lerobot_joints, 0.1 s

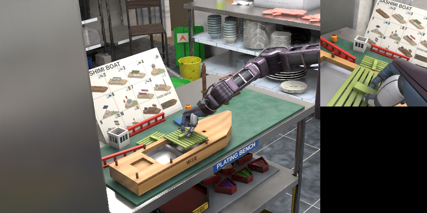R joints 76 6 -98 87 33 -66 116, 539 154 921, 8 42 -90, 98 -19 0, 4, tips 13 27 105, 14 49 106, 6 38 55, -8 35 49, -18 34 44. Torso joints 693. Base. Camera -329 1242 1673, 61 -67 -42, -76 -64 -7
{"j1.pos": 76.3, "j2.pos": 5.6, "j3.pos": -97.7, "j4.pos": 87.3, "j5.pos": 33.4, "j6.pos": -66.1, "j7.pos": 116.4, "grip.pos": 5, "thumb_x.pos": 13.4, "thumb_y.pos": 26.6, "thumb_z.pos": 104.7, "index_x.pos": 14.1, "index_y.pos": 48.7, "index_z.pos": 105.9, "middle_x.pos": 5.6, "middle_y.pos": 37.7, "middle_z.pos": 54.7, "ring_x.pos": -8.2, "ring_y.pos": 35.5, "ring_z.pos": 48.5, "little_x.pos": -18.1, "little_y.pos": 34.1, "little_z.pos": 44.1, "t1.pos": 692.7, "forward.pos": 0.0, "left.pos": 0.0, "turn_left.pos": 0.0}

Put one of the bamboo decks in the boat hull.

{"j1.pos": 76.3, "j2.pos": 5.8, "j3.pos": -97.7, "j4.pos": 87.6, "j5.pos": 33.3, "j6.pos": -66.2, "j7.pos": 116.5, "grip.pos": 0, "thumb_x.pos": 14.7, "thumb_y.pos": 35.4, "thumb_z.pos": 102.4, "index_x.pos": 15.2, "index_y.pos": 39.8, "index_z.pos": 103.1, "middle_x.pos": 5.6, "middle_y.pos": 37.7, "middle_z.pos": 54.6, "ring_x.pos": -8.3, "ring_y.pos": 35.6, "ring_z.pos": 48.3, "little_x.pos": -17.9, "little_y.pos": 34.1, "little_z.pos": 44.1, "t1.pos": 692.7, "forward.pos": 0.0, "left.pos": 0.0, "turn_left.pos": 0.0}
